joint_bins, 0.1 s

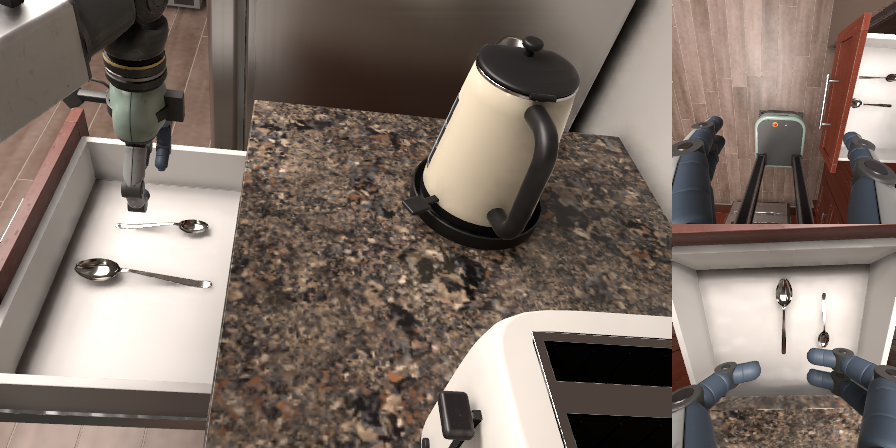R joints 23 91 109 1 -92 -24, 535 -371 952, 0 3 -100, 100 2 0, 44, tips 0 -31 130, 12 30 131, -12 30 130. L joints -20 107 142 0 -107 110, 555 -14 1101, 0 0 -100, 0 -100 0, 126, tips 0 75 145, 12 -74 147, -12 -74 147. Torso joints 673. Camera 15 -528 1435, 70 -10 -71, -2 -99 13

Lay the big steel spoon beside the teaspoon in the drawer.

127 131 127 128 125 129 89 128 128 128 128 128 128 128 128 128 128 128 128 128 128 128 255 128 128 128 128 128 128 128 128 128 128
